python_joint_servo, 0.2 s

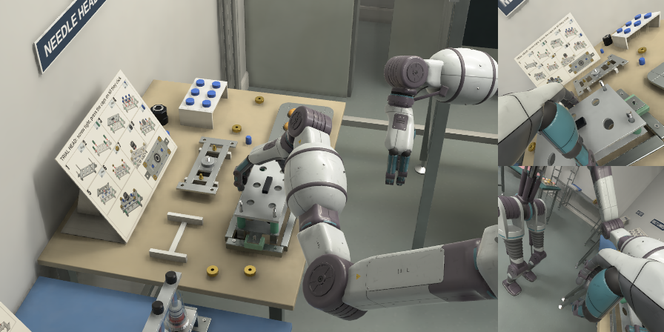R joints 26 62 -19 127 97 -84 -55, 416 -250 181, 2 0 -100, -18 98 -1, 36, tips 21 30 153, 34 86 154, 9 86 154. L joints 61 3 -60 82 11 -95 67, 732 -156 93, -4 3 -100, -98 -21 3, 119, tips 22 14 152, 30 -130 153, 6 -130 155. Torso joints 554. Base. Camera 107 1132 1349, 36 -68 -64, -89 -45 -3
right.servo_j([0.462, 1.074, -0.325, 2.222, 1.697, -1.467, -0.965])
right.gripper.move(0.036)
right.move_thumb(0.021, 0.030, 0.153)
right.move_index(0.034, 0.086, 0.154)
right.move_middle(0.009, 0.086, 0.154)
left.servo_j([1.065, 0.053, -1.055, 1.436, 0.196, -1.659, 1.175])
left.gripper.move(0.119)
left.move_thumb(0.022, 0.014, 0.152)
left.move_index(0.030, -0.130, 0.153)
left.move_middle(0.006, -0.130, 0.155)
torso.move(0.554)
base.move(0.000, 0.000, 0.000)

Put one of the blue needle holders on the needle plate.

left.servo_j([1.067, 0.053, -1.053, 1.440, 0.197, -1.665, 1.173])
left.move_index(0.030, -0.130, 0.154)
left.move_middle(0.006, -0.131, 0.155)
